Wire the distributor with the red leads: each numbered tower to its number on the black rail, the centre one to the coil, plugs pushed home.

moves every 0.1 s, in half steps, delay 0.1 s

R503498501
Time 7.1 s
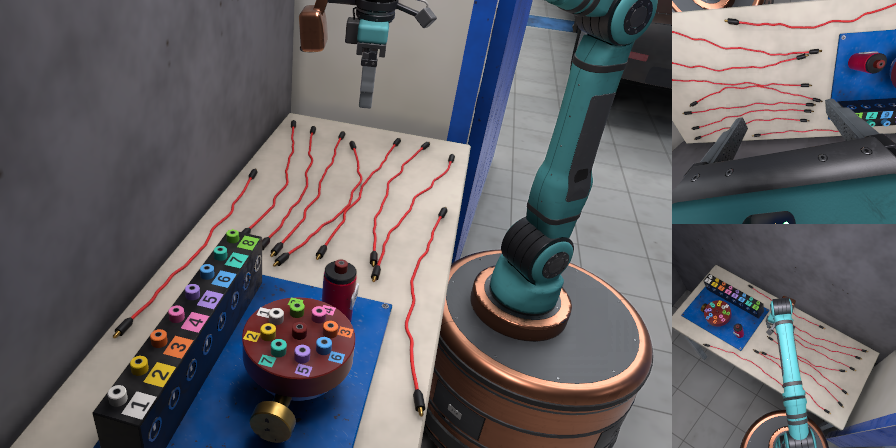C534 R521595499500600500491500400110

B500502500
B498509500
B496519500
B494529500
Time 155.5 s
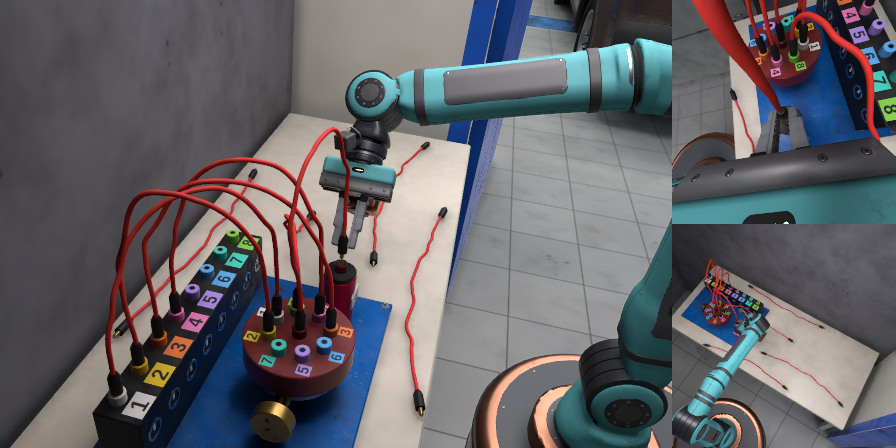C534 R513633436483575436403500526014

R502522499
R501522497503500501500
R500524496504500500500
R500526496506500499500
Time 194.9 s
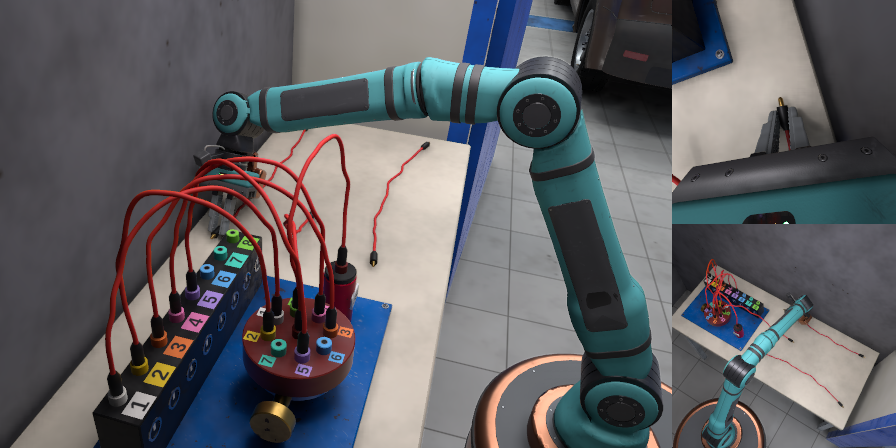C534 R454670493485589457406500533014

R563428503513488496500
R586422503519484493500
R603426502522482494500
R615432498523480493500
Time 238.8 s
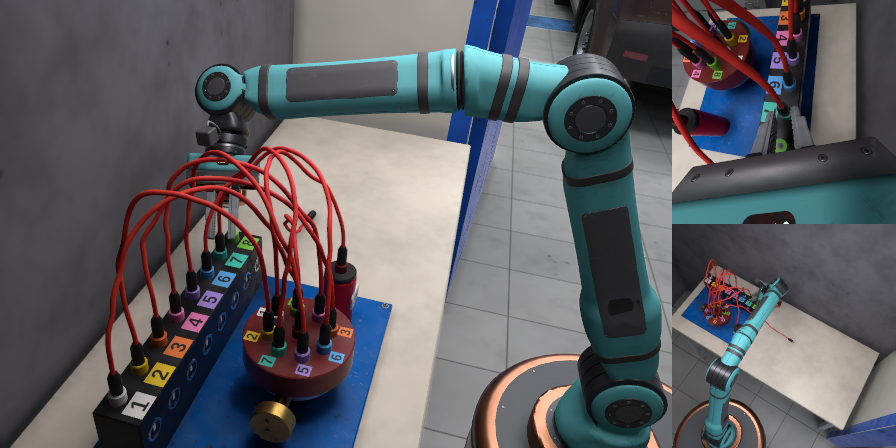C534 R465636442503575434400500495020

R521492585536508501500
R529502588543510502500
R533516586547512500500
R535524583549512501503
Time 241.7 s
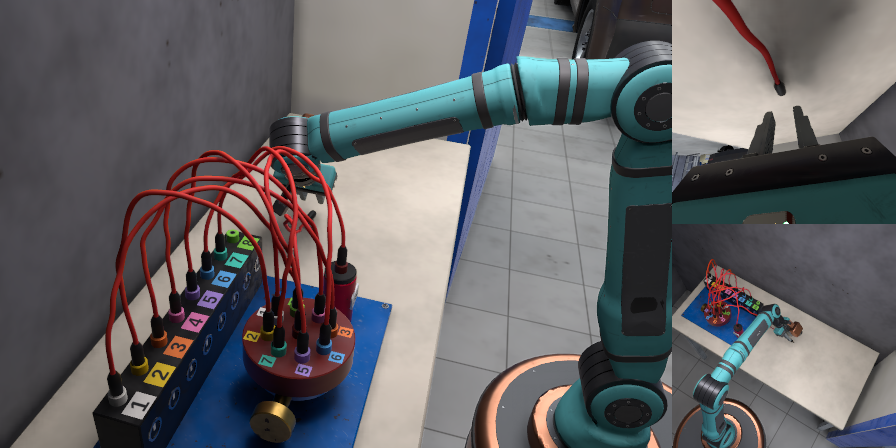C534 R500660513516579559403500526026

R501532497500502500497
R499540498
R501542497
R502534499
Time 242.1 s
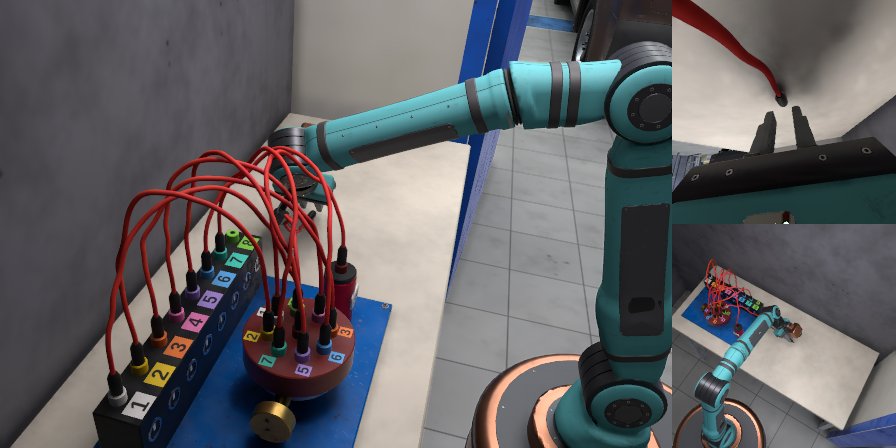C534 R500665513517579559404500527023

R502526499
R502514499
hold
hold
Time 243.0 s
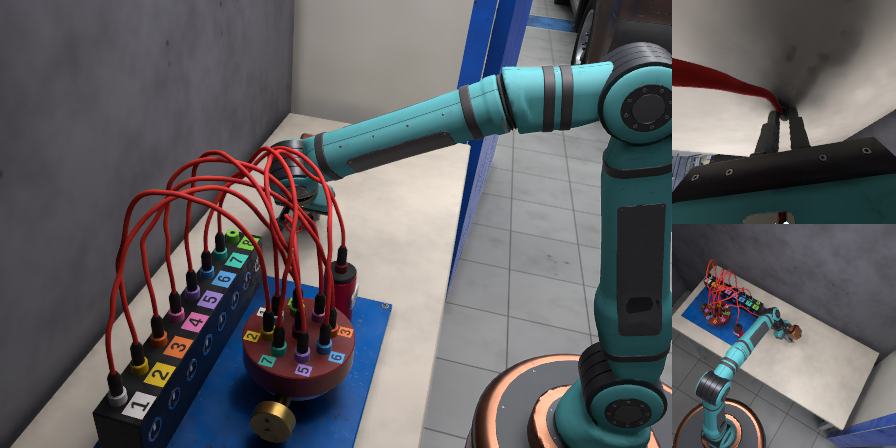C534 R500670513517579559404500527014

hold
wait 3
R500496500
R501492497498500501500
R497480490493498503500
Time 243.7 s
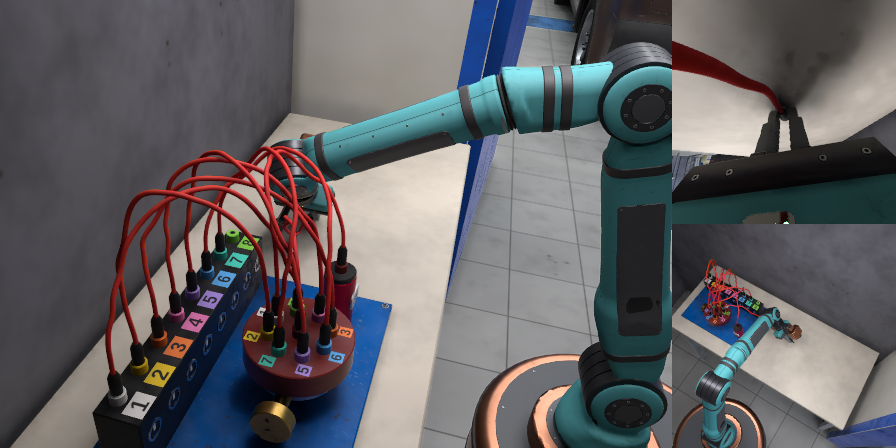C534 R500670513517579559404500527014

R495466480487496504500
R488452466475494508500
R481446451467492509500
R472448438459492511500
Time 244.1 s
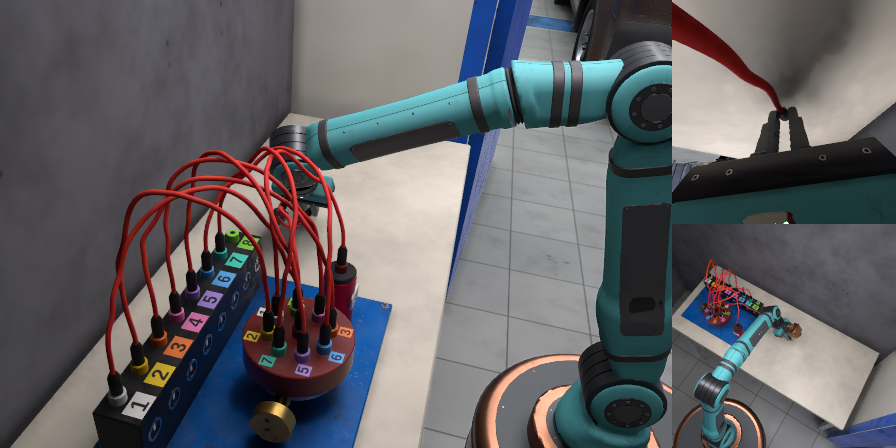C534 R499665509513585551403500525014

R467452427454490511500
R465456422452490510500
R464456420452490510500
R464456420452490510500
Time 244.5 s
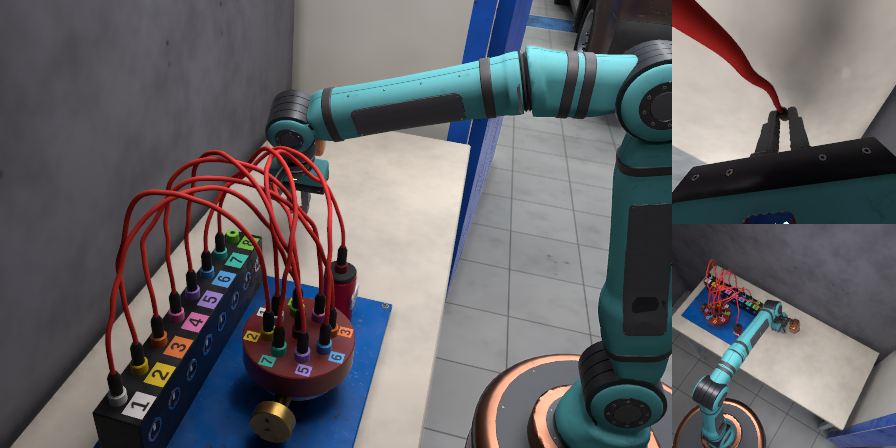C534 R493657497506596529402500519014

R462456421451490508500
R463456422451488508500
R461456423450488506500
R459454424450488506500
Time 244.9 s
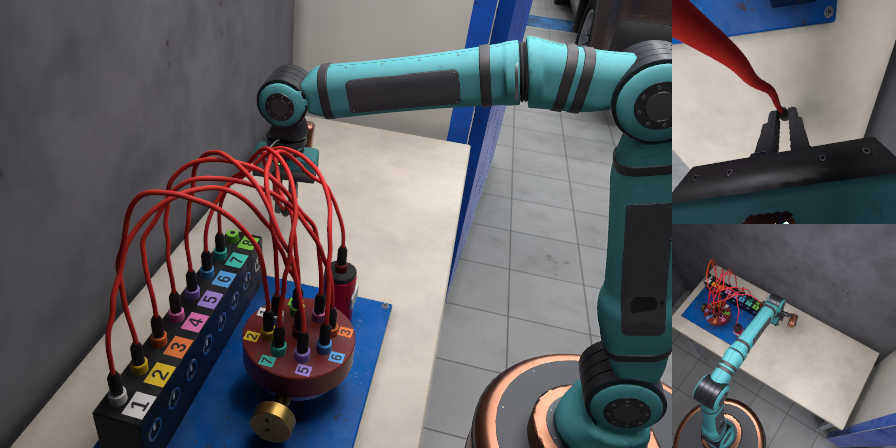C534 R487650484500600501401500513014

R460452426449488505500
R458452427449488505500
R459450429449488505500
R457450430450488502500
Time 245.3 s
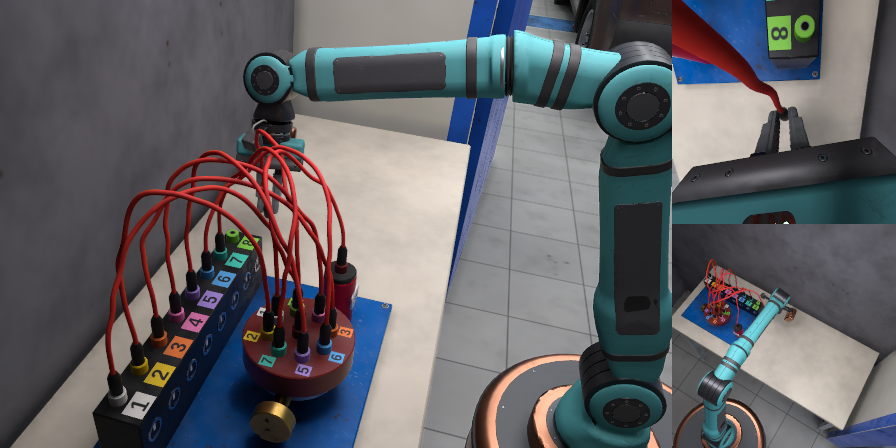C534 R480643472499596473400500506014

R458450431450488502500
R460452430452488501500
R463458431455488499500
R471468439462490498500
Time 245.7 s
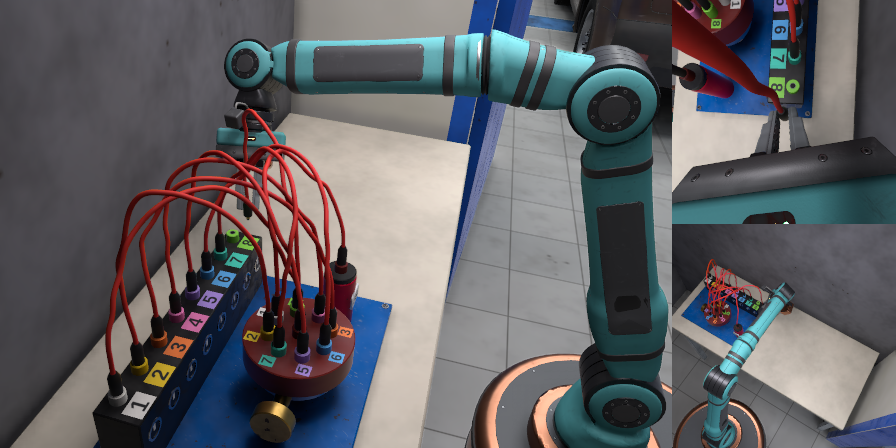C534 R472635460500585447400500499014

R478480449471492499500
R487490464
R494496478491498500500
hold
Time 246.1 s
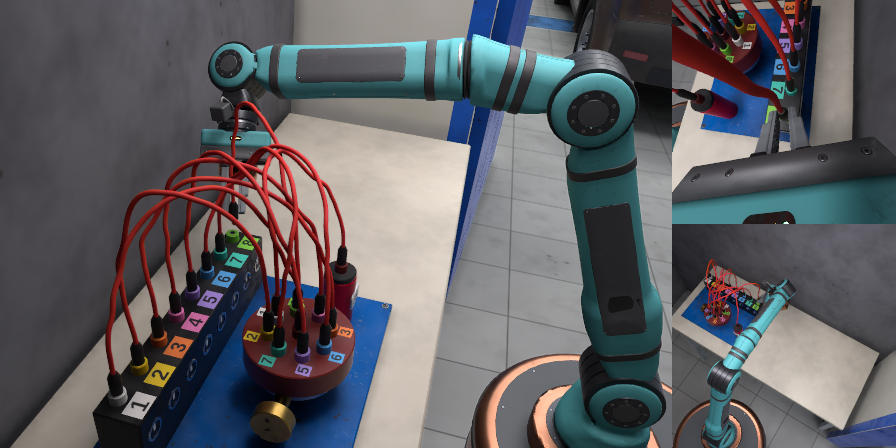C534 R468632452503576435400500495014

hold
hold
R501502497
R501506497
R501514497
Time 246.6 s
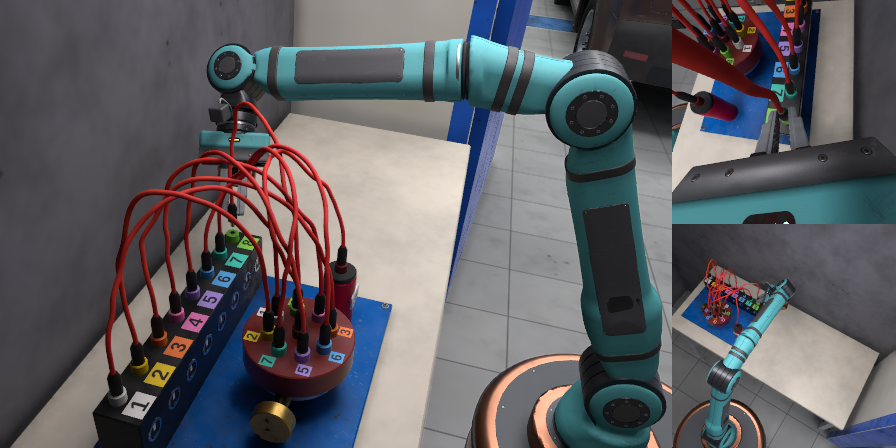C534 R468632452504575434400500494014

R502520499
R502522499
R502522499
R503520496
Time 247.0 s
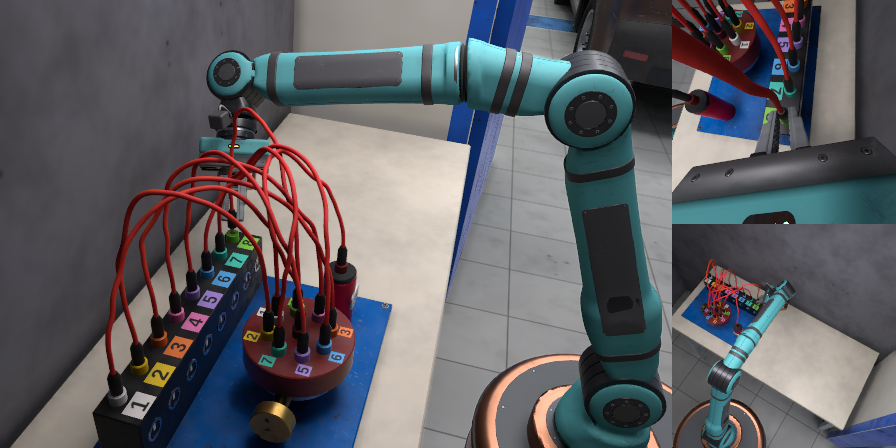C534 R468635451504575434400500494014

R503524496504500500500
R502528495
R503532492506500499500
R503532492506500499500
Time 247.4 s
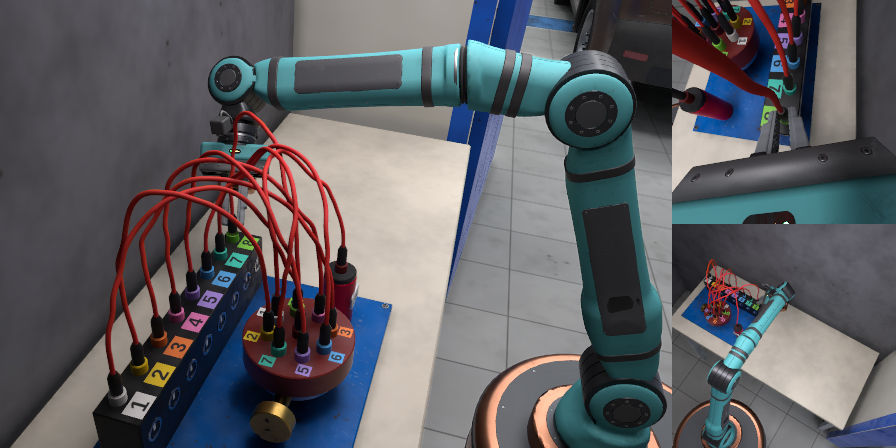C534 R468637452503575434400499495014

R503528492
R503530492
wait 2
R503514496502498499500
R502500499499498498500
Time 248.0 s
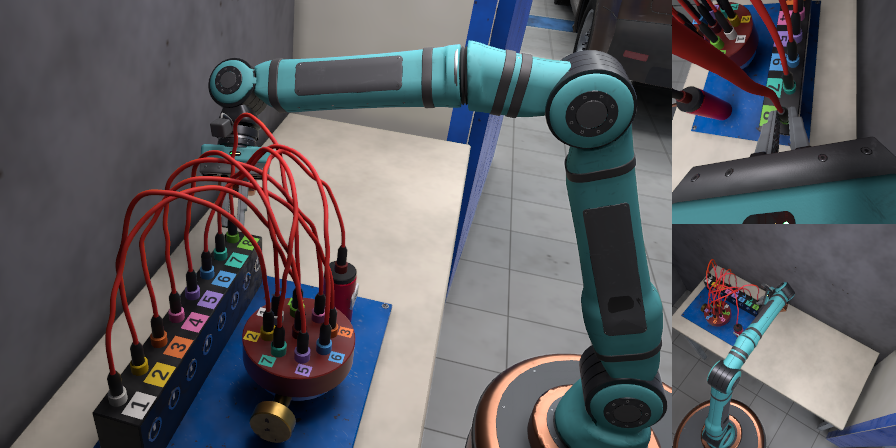C534 R468638451503575434400499495014

R502496499497498499500
R502496499
hold
hold
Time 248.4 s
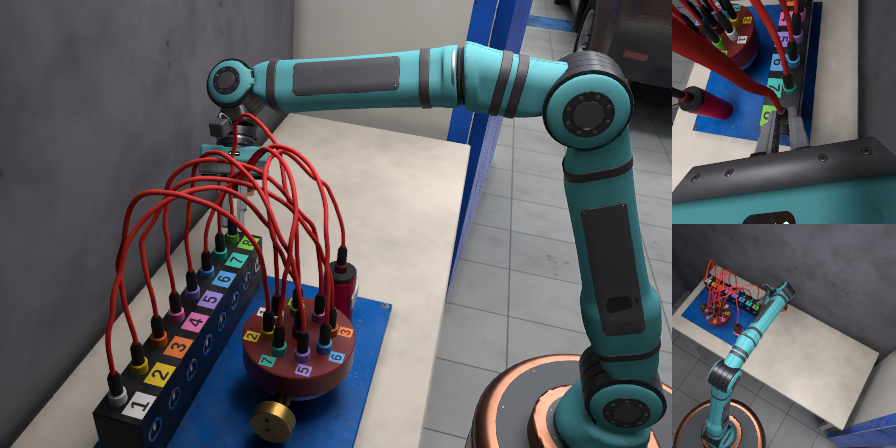C534 R468638452504575433400500494014

R502496499500500500510
R502496499500500500507
hold
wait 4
R503496501
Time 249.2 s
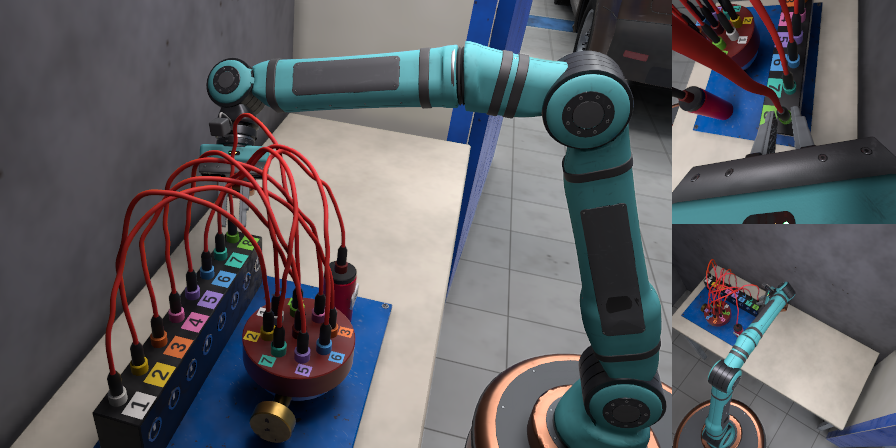C534 R468638452504574433400500494021

R503494505
R503488516
R504480531500500500507
R508466554
R514454571500502500518
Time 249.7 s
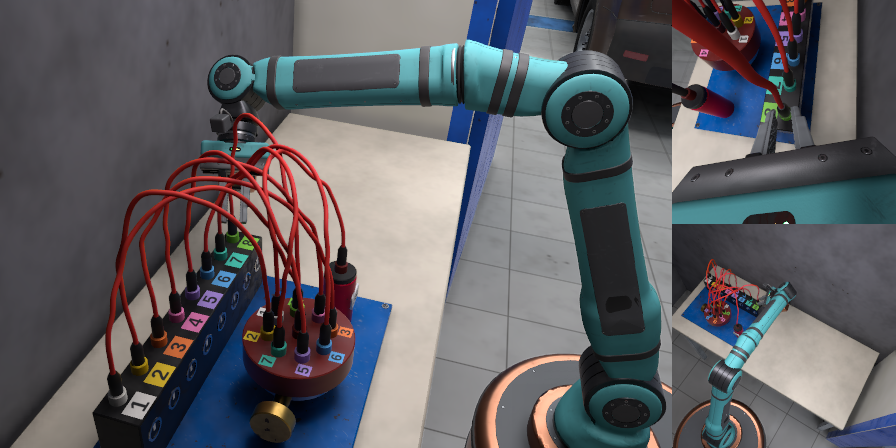C534 R468636454504574433400500494021

R521438581
R525426585500500500508
R528420577
R528424568500500500503
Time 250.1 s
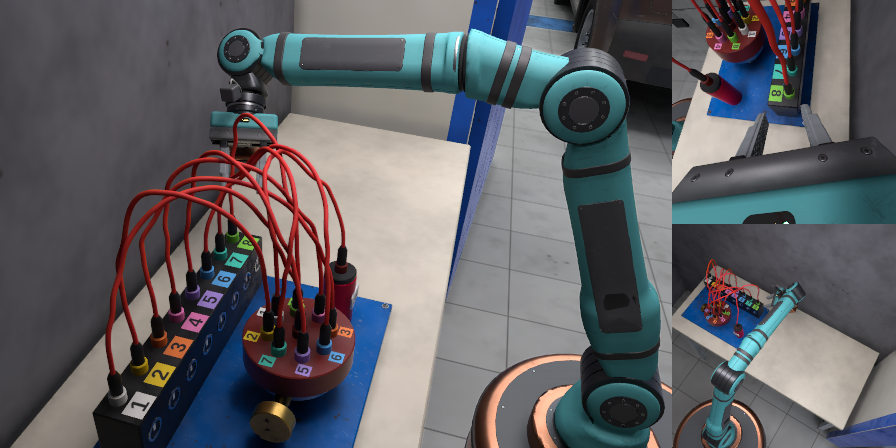C534 R471628467504574433400500495047

R523436553
R518452538
R511470523
R506484513
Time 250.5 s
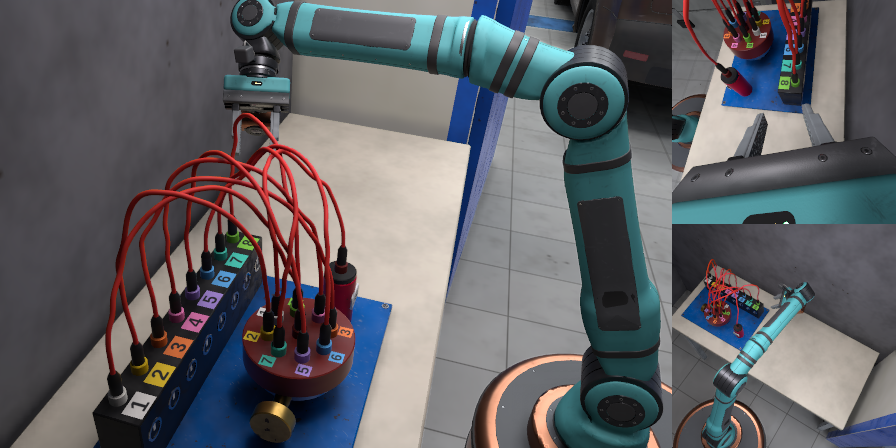C534 R475616477503574433400500495050

hold
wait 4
R503496496
R504496494
hold
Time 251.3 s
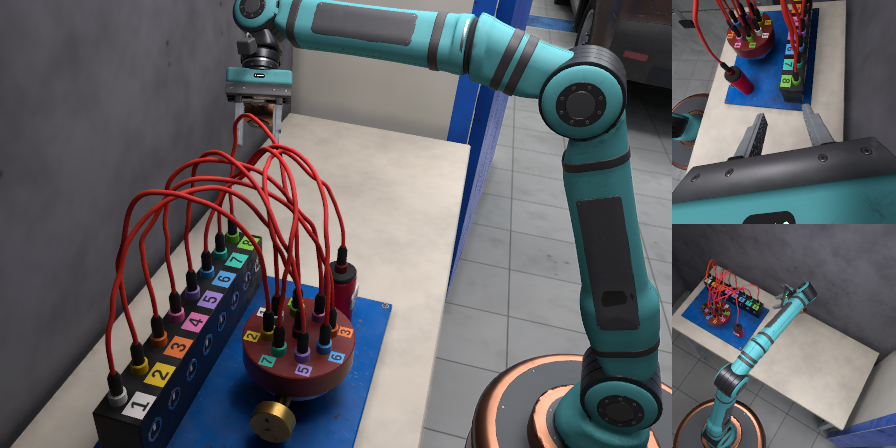C534 R475615479504574433400500495050

hold
hold
hold
hold
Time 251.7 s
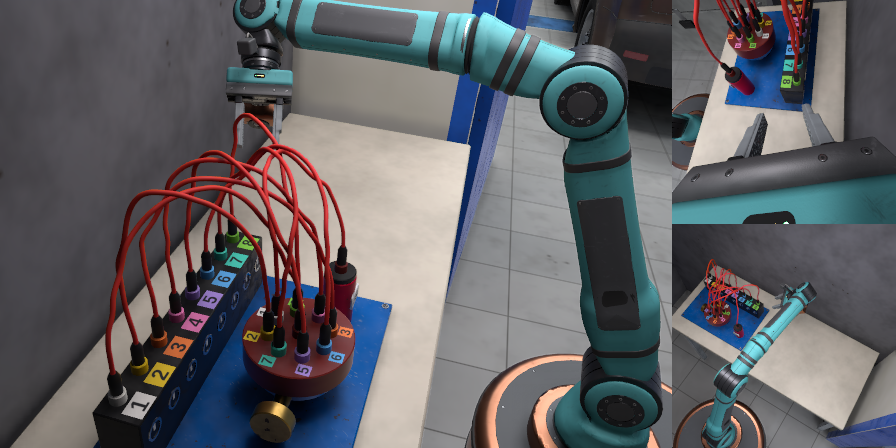C534 R475615478504574433400500495050

hold
hold
hold
hold
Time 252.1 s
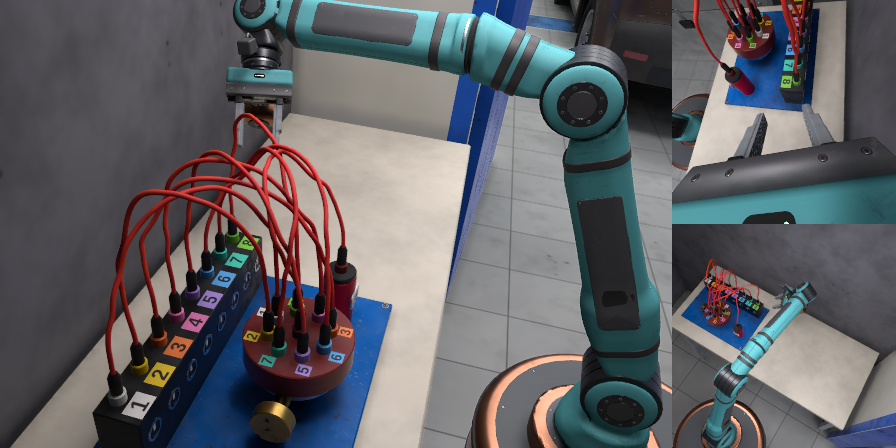C534 R475615478504574433400500495050

hold
hold
hold
hold
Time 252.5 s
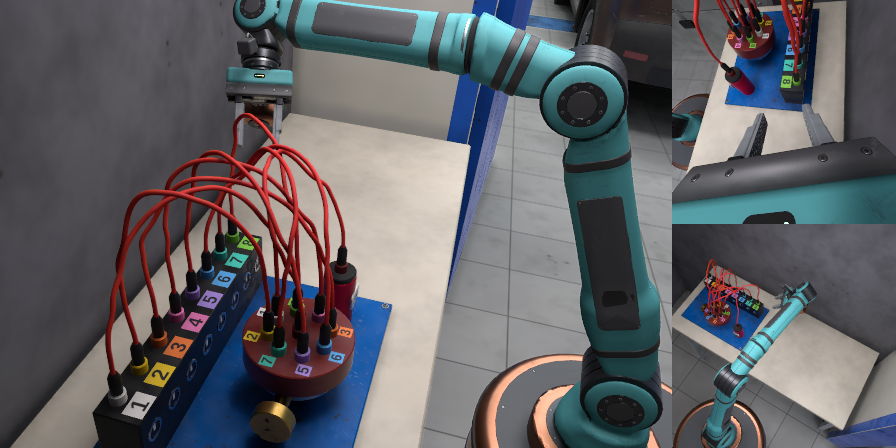C534 R475615478504574433400500495050

done
